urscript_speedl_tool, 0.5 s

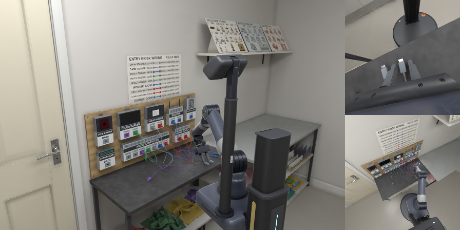R 240 804 1624, 31 83 -47, -83 0 -55, 32. Base. Camera 820, 0 27 96, 100 0 0

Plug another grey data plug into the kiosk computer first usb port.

speedl(in_tool([-0.001, 0.000, 0.001, 0.00, 0.00, 0.00]), a=5)
rq_move(255)
set_base([0.000, 0.000, 0.000])
